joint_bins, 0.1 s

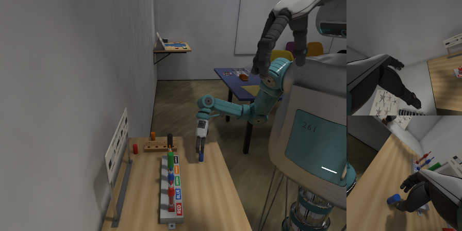R joints -22 22 46 119 69 -90 -58, 256 -425 874, 0 0 -100, 78 62 0, 38, tips 15 21 124, 24 73 125, 6 73 125. L joints 123 7 -60 75 72 -115 61, 472 27 1383, 0 0 -100, -100 0 0, 96, tips 15 12 123, 21 -106 124, 4 -106 125. Torso joints 350. Base. Camera 834 252 1465, -48 -77 -43, -85 53 -1

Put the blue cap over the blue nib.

128 127 125 124 126 131 124 84 128 133 128 128 124 128 128 124 128 128 128 128 128 128 128 128 255 128 128 128 128 128 128 128 128 128 128 128 128 128
